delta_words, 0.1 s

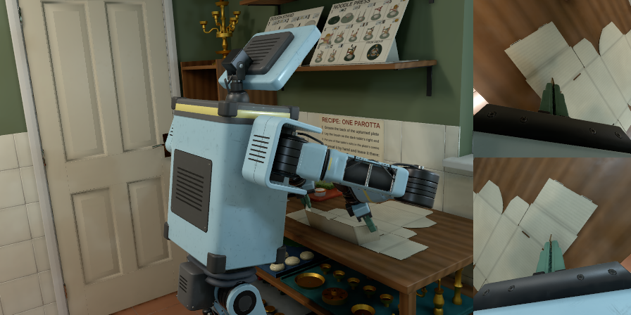R 416 578 1408, 44 89 14, -11 21 -97, 2. L 241 576 1674, 32 88 35, 93 -22 -29, 2. Base. Camera 650, -1 21 98, 100 7 0

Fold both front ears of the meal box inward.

R right 5 down 2 away 19 tipnear 6 ccw 15 tipleft 1 close 1 L right 20 down 3 near 2 tipaway 2 cw 16 tipleft 6 close 1 B500500500
